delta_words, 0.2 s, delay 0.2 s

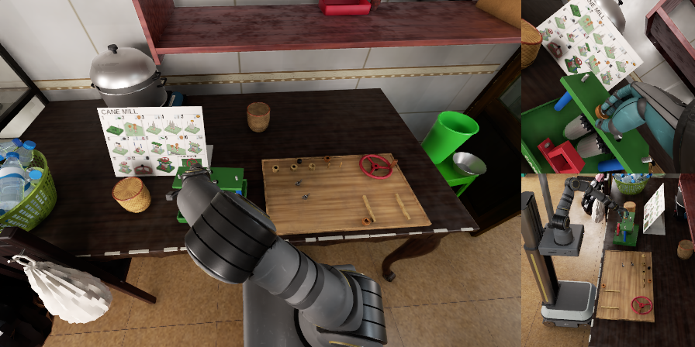R -207 625 451, -7 99 14, -22 -15 96, 17, tips 12 25 104, 17 56 105, 4 53 104. Base. Camera 1544, 0 79 62, 100 0 0

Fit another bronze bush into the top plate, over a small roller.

R up 4 tipnear 1 open 3t500500500i501500500m500505503 B500500500
